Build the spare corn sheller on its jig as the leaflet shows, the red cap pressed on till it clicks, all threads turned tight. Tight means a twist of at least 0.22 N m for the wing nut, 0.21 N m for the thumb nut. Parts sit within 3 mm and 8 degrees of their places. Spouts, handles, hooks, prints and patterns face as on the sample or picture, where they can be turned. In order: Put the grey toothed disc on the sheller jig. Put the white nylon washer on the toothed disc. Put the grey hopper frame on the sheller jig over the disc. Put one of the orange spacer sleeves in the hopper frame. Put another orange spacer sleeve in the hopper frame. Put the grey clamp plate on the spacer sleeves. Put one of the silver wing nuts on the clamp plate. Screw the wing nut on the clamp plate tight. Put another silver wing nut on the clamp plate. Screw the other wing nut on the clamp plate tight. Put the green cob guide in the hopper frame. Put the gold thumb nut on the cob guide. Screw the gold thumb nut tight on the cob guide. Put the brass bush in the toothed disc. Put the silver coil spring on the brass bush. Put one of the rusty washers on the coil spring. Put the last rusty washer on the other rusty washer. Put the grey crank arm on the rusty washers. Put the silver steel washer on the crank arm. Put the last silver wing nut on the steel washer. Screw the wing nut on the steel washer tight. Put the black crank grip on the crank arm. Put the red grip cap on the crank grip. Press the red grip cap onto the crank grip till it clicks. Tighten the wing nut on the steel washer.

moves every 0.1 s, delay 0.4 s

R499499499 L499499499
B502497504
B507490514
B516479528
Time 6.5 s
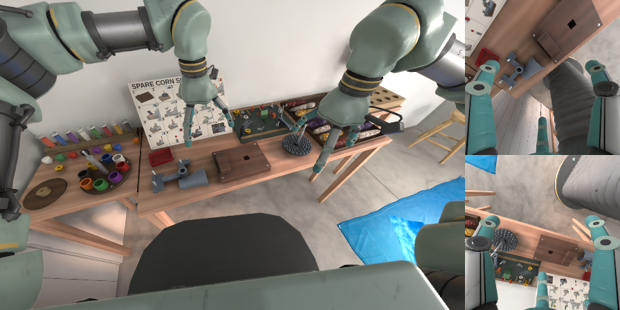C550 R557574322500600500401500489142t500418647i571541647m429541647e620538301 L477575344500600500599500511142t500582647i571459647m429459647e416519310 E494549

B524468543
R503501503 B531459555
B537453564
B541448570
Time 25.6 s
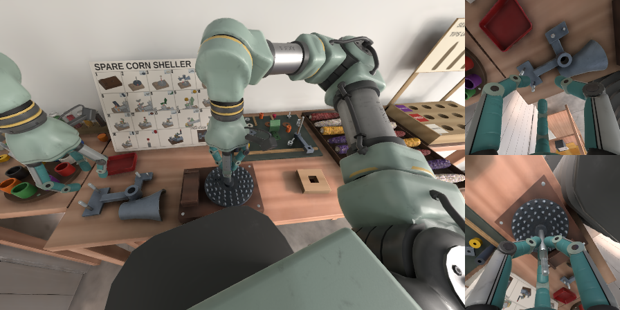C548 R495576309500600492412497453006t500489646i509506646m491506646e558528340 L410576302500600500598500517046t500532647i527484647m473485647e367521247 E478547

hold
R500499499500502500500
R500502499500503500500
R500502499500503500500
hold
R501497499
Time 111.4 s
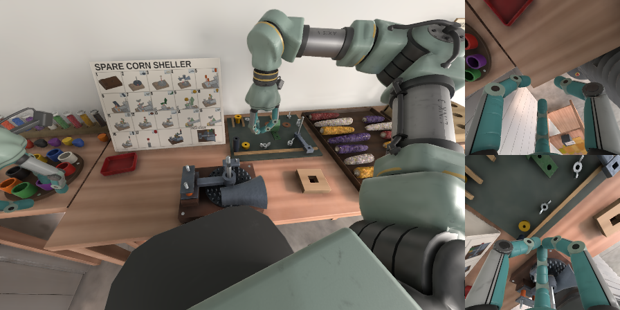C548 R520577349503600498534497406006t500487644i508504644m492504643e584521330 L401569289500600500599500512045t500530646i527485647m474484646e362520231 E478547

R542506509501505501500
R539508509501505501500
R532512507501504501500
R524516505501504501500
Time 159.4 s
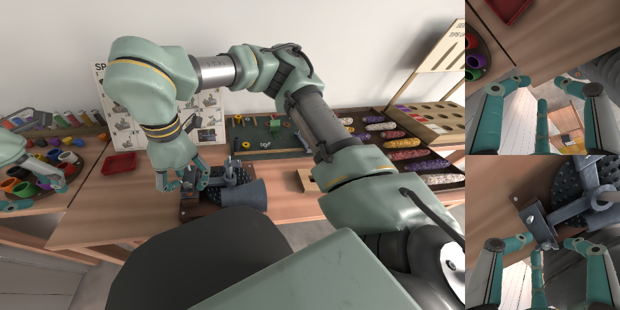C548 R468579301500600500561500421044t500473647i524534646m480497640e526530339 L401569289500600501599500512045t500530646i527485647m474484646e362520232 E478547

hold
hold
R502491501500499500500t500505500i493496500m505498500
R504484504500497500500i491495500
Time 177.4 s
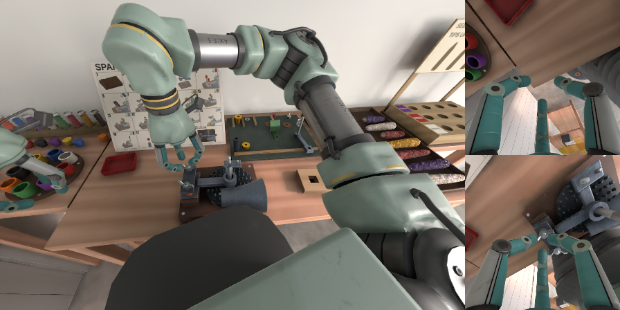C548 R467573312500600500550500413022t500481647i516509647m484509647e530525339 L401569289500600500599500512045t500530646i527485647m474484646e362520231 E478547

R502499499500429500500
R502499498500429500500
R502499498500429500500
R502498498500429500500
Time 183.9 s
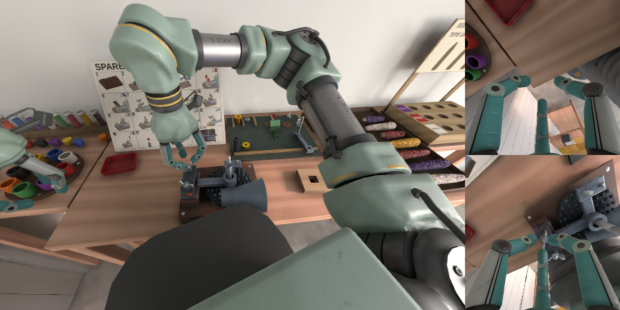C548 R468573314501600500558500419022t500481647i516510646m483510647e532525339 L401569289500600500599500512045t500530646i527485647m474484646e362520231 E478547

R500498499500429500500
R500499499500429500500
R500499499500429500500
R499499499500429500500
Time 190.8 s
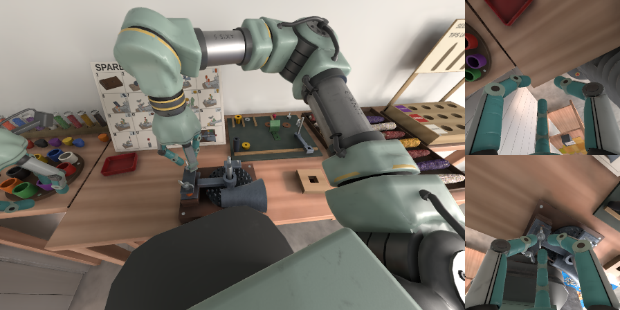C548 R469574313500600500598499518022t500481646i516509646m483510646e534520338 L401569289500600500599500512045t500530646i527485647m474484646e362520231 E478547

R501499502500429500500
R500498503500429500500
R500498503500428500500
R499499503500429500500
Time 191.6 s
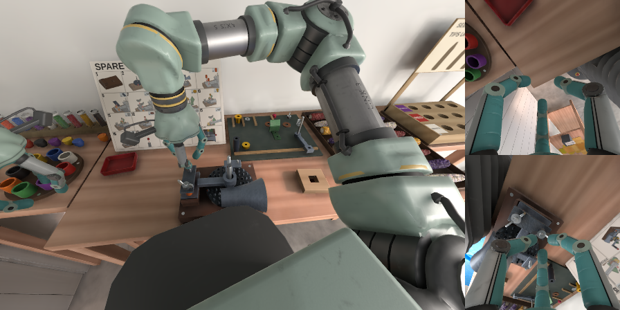C548 R469573314500600500475500597022t500481646i516509646m483510646e536514336 L401569289500600500599500512045t500530646i527485647m474484646e362520231 E478547

R502513499500514500500
R505509499500543500500
R506504498500563500500
R507501497500569500500e502511505
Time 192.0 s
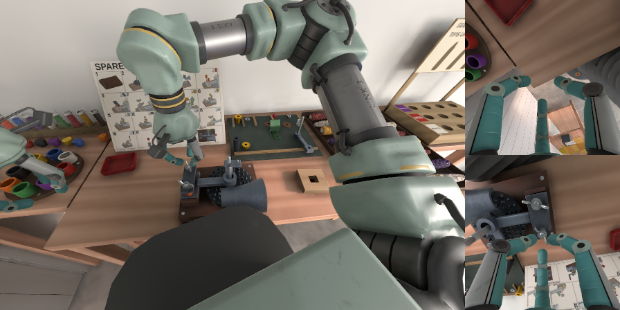C548 R468575315500600500415500553022t500481646i516509646m483510646e535513335 L401569289500600500599500512045t500530646i527485647m474484646e362520231 E478547

R506500496500571500500t500500501e501513506
R505499495500571500500
R503499494500571500500
R502499494500571501500
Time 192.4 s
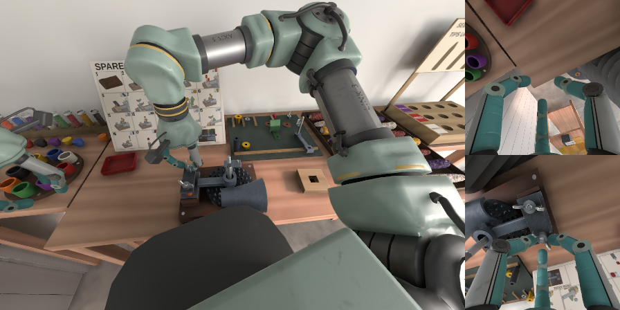C548 R468579315500600500428500570022t500481646i516509646m483510646e536516336 L401569289500600500599500512045t500530646i527485647m474484646e362520231 E478547

R501500494500571501500
R500500494500572500500t500499500
R499500494500572500500
R498499494500572500500
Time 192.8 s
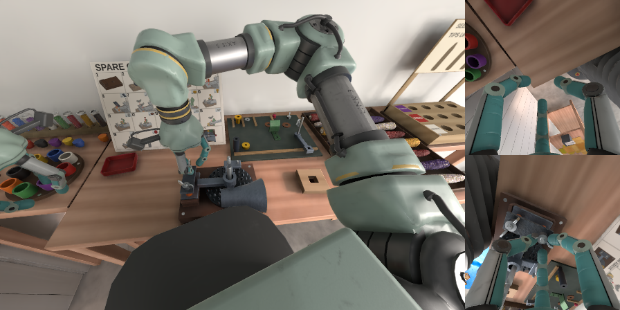C548 R470579314500600500502500600022t500481647i517510647m483510646e536520338 L401569289500600500599500512045t500530646i527485647m474484646e362520231 E478547

R497499495500571500500e491515503
R496499496500571500500t500498501e490516503
R496500497500571500500e490517503
R496499499500571500500e491515502
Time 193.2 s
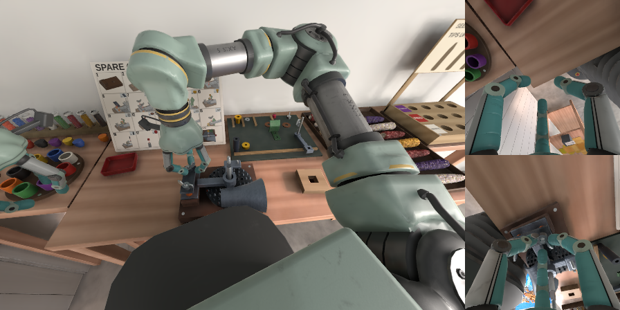C548 R470579312500600500581500559022t500482646i517510647m483510646e534523339 L401569289500600500599500512045t500530646i527485647m474484646e362520231 E478547

R496499500500571500500e491516502
R496499501500571500500t500499500
R496499502500571500500i499499500
R496500502500572500500
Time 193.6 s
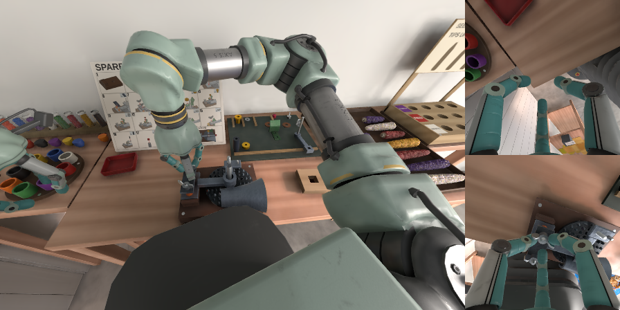C548 R469579311500600500600500491023t500481647i517510647m483510646e532528340 L401569289500600500599500512045t500530646i527485647m474484646e362520231 E478547

R497500503500572500500i498499500
R498499504500572500500
R500499505500571500500e495519502
R501499505501571500500e495521502
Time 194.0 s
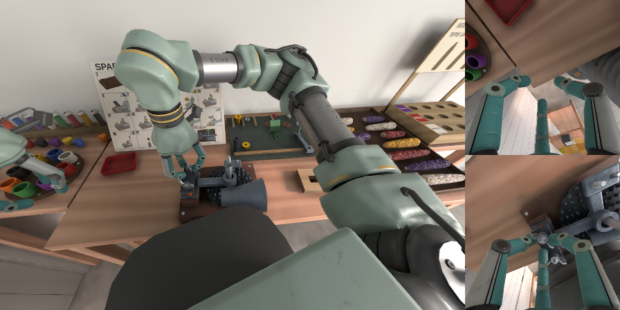C548 R467579311500600500553500415023t500481647i517510647m484510646e529533341 L401569289500600500599500512045t500530646i527485647m474484646e362520231 E478547

R502500505500571500500e497520502
R503500505500571500500i498500499e499512501
R504499504500571500500t500501500i498500499
R504499504500567500500
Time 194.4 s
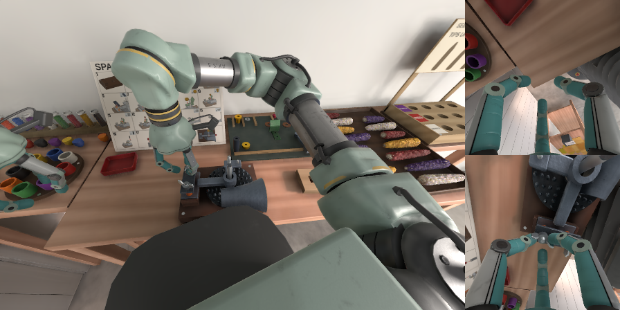C548 R466579312500600500483500402023t500480647i517509647m484509646e527538341 L401569289500600500599500512045t500530646i527485647m474484646e362520231 E478547

R504499502500548500500
R502499501500526500500i498500499
hold
R501499499
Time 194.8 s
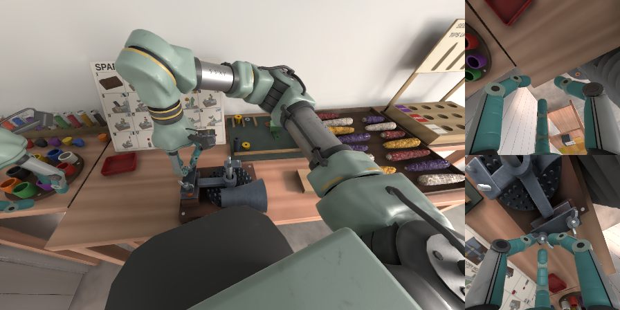C548 R466580314500600500411500454023t500480647i517509647m484509646e526543341 L401569289500600500599500512045t500530646i527485647m474484646e362520231 E478547

Rt500501499
hold
R500496499500488500500i498501499
R499491497500466500500
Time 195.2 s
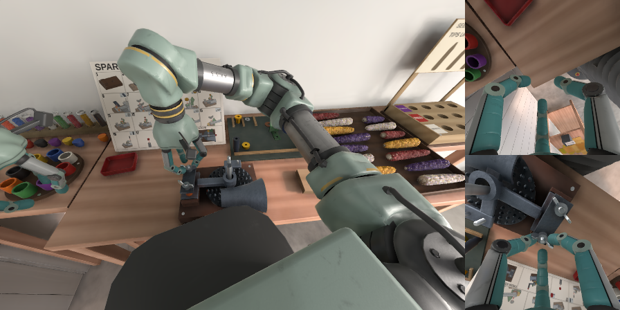C548 R467579315500600499400500495022t500481647i517509647m484509646e526545342 L401569289500600500599500512045t500530646i527485647m474484646e362520231 E478547

R498486496500445501500
R499483495500433501500i499500500
R500485495500430500500i501500500
R501490495500429500500t500500501i501499501
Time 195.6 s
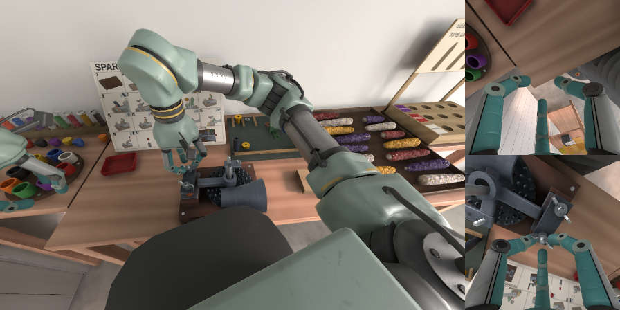C548 R467579315501600499400501493022t500481646i516509646m484509646e526545341 L401569289500600500599500512045t500530646i527485647m474484646e362520231 E478547

R502495495500429500500e503482497
R503498496500429500500e505487498
R504499496500429500500i501500500
R504499497500429500500
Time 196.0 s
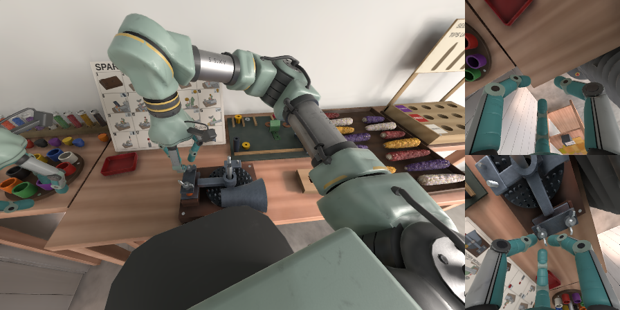C548 R466575314500600500427500432021t500481646i515510646m484509646e527536341 L401569289500600500599500512045t500530646i527485647m474484646e362520231 E478547

R504499498500429500500
R504499499500429501500
R503499499500429501500
R503499499500429500500
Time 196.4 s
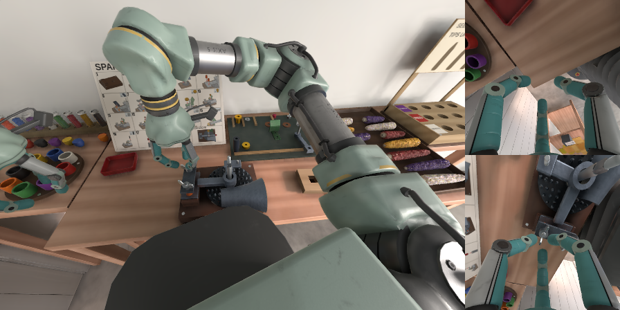C548 R466574312501600500500500400022t500481647i516509647m484509646e528530340 L401569289500600500599500512045t500530646i527485647m474484646e362520231 E478547

R502498499500429500500
R502498499500429500500e503491498
R502498499500429500500
R502499499500429500500
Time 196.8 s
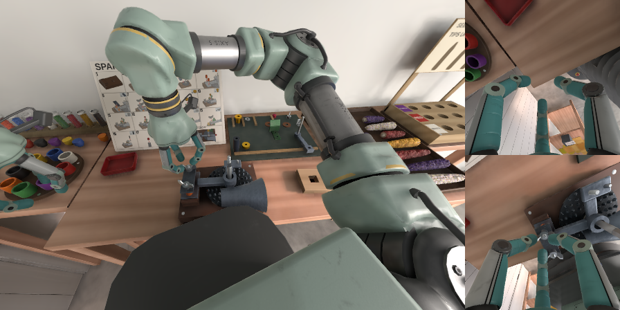C548 R467574312500600500574500432022t500481647i517510647m484509646e531525339 L401569289500600500599500512045t500530646i527485647m474484646e362520231 E478547

R502499499500429500500
R502499498500429500500
R503499498500429501500
R503499497500429500500
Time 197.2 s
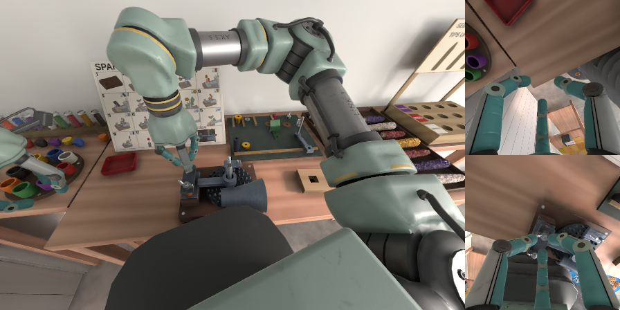C548 R467574312500600500600500498022t500481647i517510647m484509646e532521338 L401569289500600500599500512045t500530646i527485647m474484646e362520231 E478547

R504499498500429500500
R504499498500429500500
R505499499500429500500
R505499499500429500500e504497499
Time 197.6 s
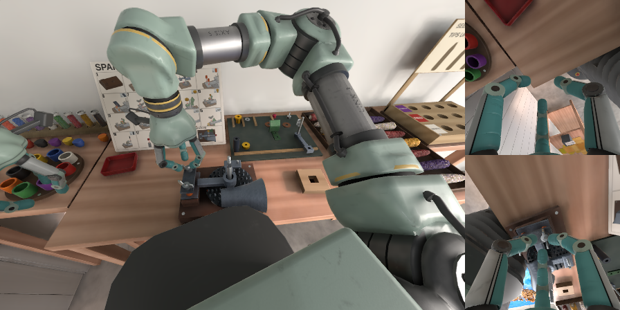C548 R467574311500600500562500578022t500481647i517510647m484509646e533517336 L401569289500600500599500512045t500530646i527485647m474484646e362520231 E478547

R506500501500429500500e504499500
R505502502500429500500
R504507502500441500500
R503512501500463500500
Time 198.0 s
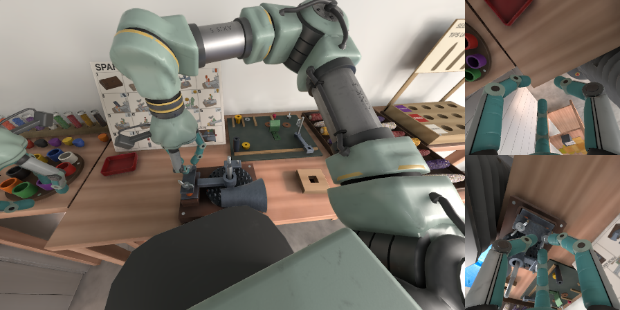C548 R468574311500600500485500599022t500481647i517510647m484509646e534514336 L401569289500600500599500512045t500530646i527485647m474484646e362520231 E478547

R502514499500496500500
R500511497500530500500
R498506496500554500500
R497502496500566500500
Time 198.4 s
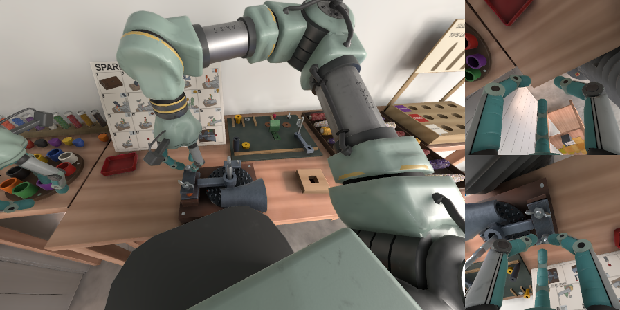C548 R470575311500600500424500565022t500481647i517510647m484509646e536514335 L401569289500600500599500512045t500530646i527485647m474484646e362520231 E478547

R496500497500569500500
R496499498500570501500
R496499499500571501500i499501500
R496499500500571501500e494514504
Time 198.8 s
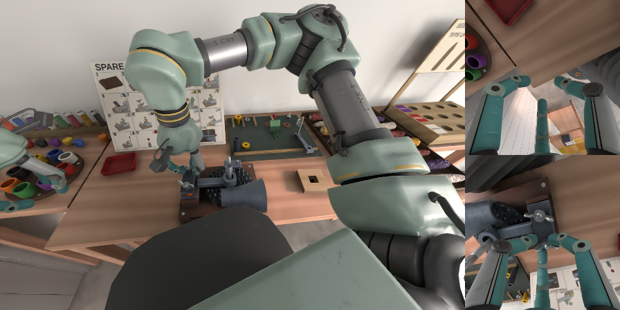C548 R470579311500600500428500570022t500481647i517510647m484510646e535517336 L401569289500600500599500512045t500530646i527485647m474484646e362520231 E478547

R496499501500571500500m501498500
R496499502500570500500i499502500
R497500503500570500500
R498500503500570500500m501497499
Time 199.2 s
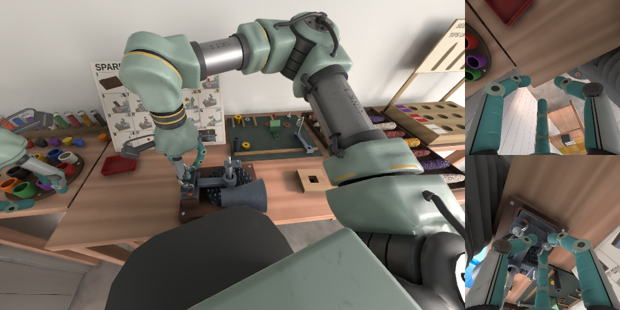C548 R468580311500600500490500600023t500481647i517508646m483511647e533519337 L401569289500600500599500512045t500530646i527485647m474484646e362520231 E478547

R499500504500570500500m502497499
R500499504500570500500i499502501
R501499505500570501500m501497499e499515504
R502499505500571500500i498502500e499516504
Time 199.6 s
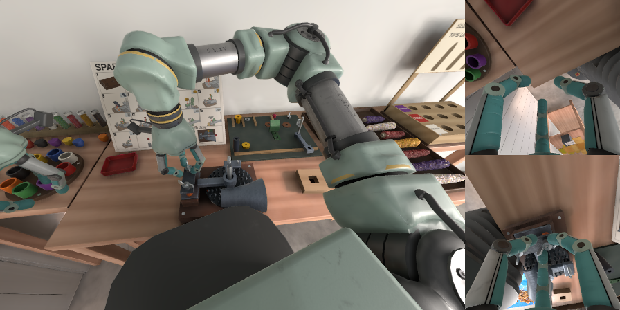C548 R466580311500600500566500575023t500481647i517509646m483511647e531523338 L401569289500600500599500512045t500530646i527485647m474484646e362520231 E478547

R503499505500571500500m501497499e500516504
R504499504500571500500m501497499e500517504
R505499503501570500500
R506499502501570500500
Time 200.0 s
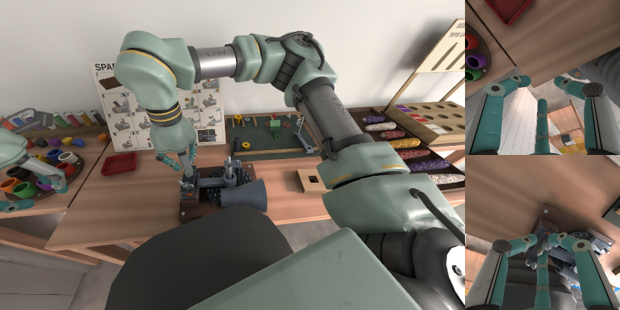C548 R466580313500600500600500494023t500481647i517510647m484510647e530527339 L401569289500600500599500512045t500530646i527485647m474484646e362520231 E478547

R506499501500570500500
R506499500500570500500
R506499499500570500500i499501499
R506499498500570500500e498522503
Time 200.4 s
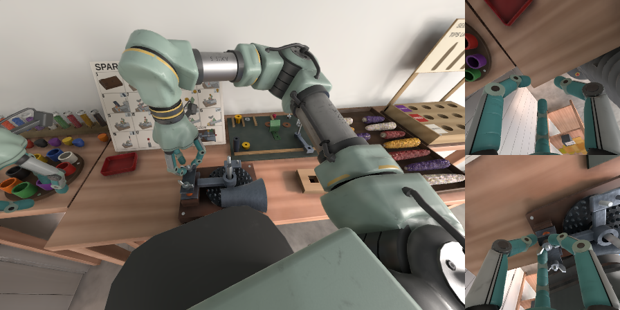C548 R466580315500600500564500423022t500481647i516510647m484509647e530532341 L401569289500600500599500512045t500530646i527485647m474484646e362520231 E478547

R506499497500571500500
R506499496500571500500
R505499496500559500500i498501500e500509501
R503499497500536500500m501499500
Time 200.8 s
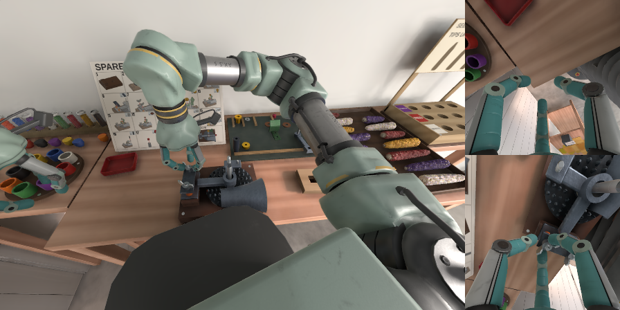C548 R468580315500600500488500401022t500481647i517510647m484509646e531537342 L401569289500600500599500512045t500530646i527485647m474484646e362520231 E478547

R502499498500516500500
hold
hold
hold
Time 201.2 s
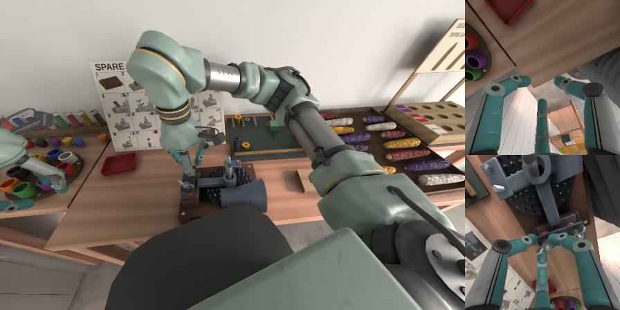C548 R470580314500600500421500439022t500481647i517509646m484509646e529544342 L401569289500600500599500512045t500530646i527485647m474484646e362520231 E478547

R500494501500477500500
R499488502500454500500i499502500m501500500
R497483503500436500500
R496483502500431500500i501500500m500501500
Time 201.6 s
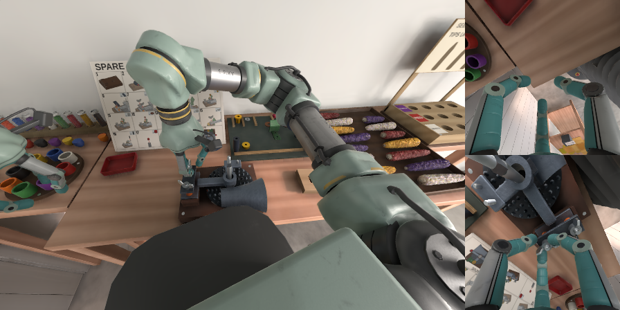C548 R470580314500600500413500451022t500481647i516509647m483509647e530543342 L401569289500600500599500512045t500530646i527485647m474484646e362520231 E478547

R496488501500430501500i501499500
R496493501500430501500e501482496
R496497500500430500500e500486497
R496498499500430500500
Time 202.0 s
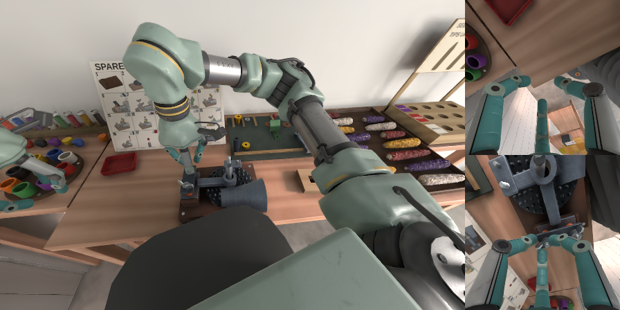C548 R469577314501600500439500421021t500481647i515511647m484509647e531537342 L401569289500600500599500512045t500530646i527485647m474484646e362520231 E478547

R496499496500429500500
R497499495500429500500
R498499495500430500500
R499498495500430500500
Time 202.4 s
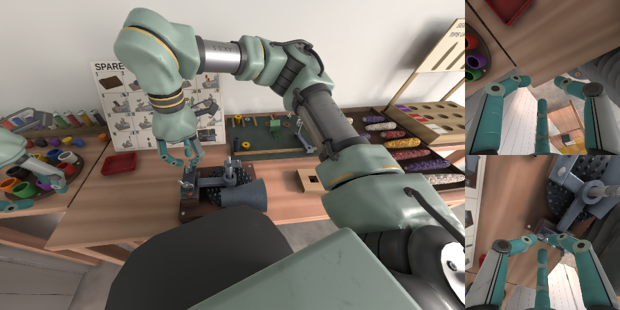C548 R468574315500600500505500400022t500481647i516510647m484509647e531530340 L401569289500600500599500512045t500530646i527485647m474484646e362520231 E478547

R500499494500430501500
R501499494500430501500e500492497
R502499494500430501500e501494498
R503499494500430500500e501492497
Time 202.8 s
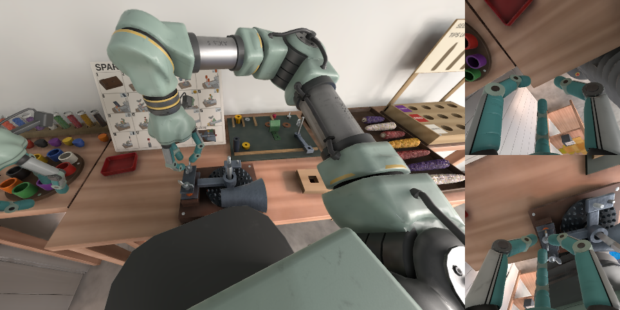C548 R466575314501600500583500444022t500481647i516510647m484509647e531524339 L401569289500600500599500512045t500530646i527485647m474484646e362520231 E478547

R504501495500429500500e502494498
R505504495500433500500
R504510497500452500500
R503514498500478500500
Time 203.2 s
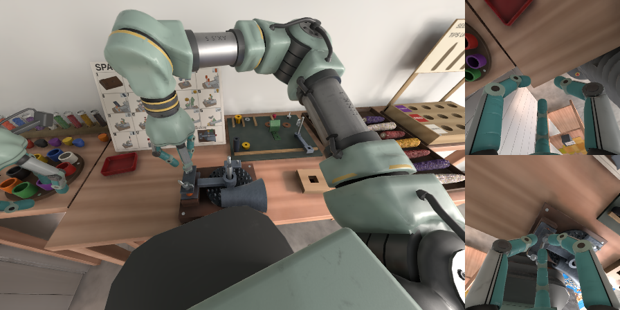C548 R466575312500600500598500521022t500481647i516510647m484509647e531521338 L401569289500600500599500512045t500530646i527485647m474484646e362520231 E478547

R500513500500511500500
R499509501500537500500
R498504503500554500500
R498501503500560500500
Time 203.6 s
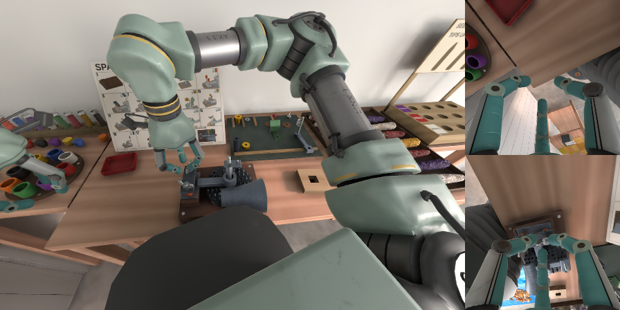C548 R467576311500600500557500582022t500481647i516510647m484509647e532519337 L401569289500600500599500512045t500530646i527485647m474484646e362520231 E478547

R499499504500561501500
R500499504500561501500
R501499504500561500500e499514504
R502499504500562500500
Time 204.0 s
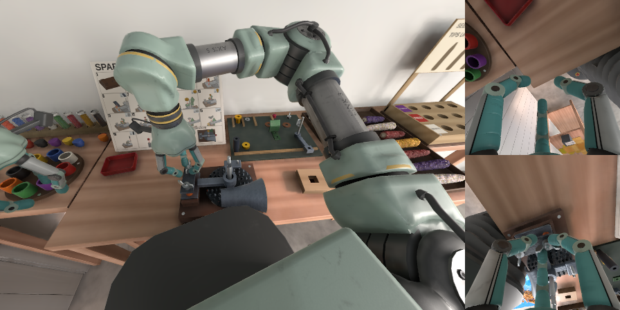C548 R466580311500600500576500565022t500481647i516510647m484509647e531522338 L401569289500600500599500512045t500530646i527485647m474484646e362520231 E478547

R502499504500562500500
R503499504500562500500m501497499
R504499503500561500500i498504500m501496499
R505499502500558500500m501494498
